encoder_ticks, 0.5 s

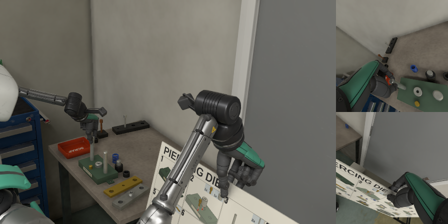R joints 111 76 -64 90 87 -105 12, 442 -440 403, -18 -1 -98, 98 2 -18, 0, tips 16 39 124, 24 50 126, 6 52 124, -10 43 56, -22 42 51. L joints 113 70 -117 107 53 -71 86, 535 385 119, 2 1 -100, -76 -65 -2, 2, tips 16 -35 124, 16 -59 125, 7 -45 62, -10 -43 56, -22 -42 51. Torso joints 259. Base. Camera -98 -944 907, 55 73 -42, 81 -58 4
3317,2909,1323,3072,3041,849,2185,0,16,39,124,24,50,126,6,52,124,-10,43,56,-22,42,51,3329,2850,718,3262,2649,1246,3031,2,16,-35,124,16,-59,125,7,-45,62,-10,-43,56,-22,-42,51,259,0,0,2048

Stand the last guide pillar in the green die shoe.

3320,2899,1323,3066,3038,844,2188,0,25,75,104,16,27,114,5,37,117,-11,42,56,-21,41,51,3294,2841,705,3247,2630,1275,3051,0,20,-65,110,22,-28,110,7,-45,62,-11,-43,56,-21,-41,52,259,0,0,2048
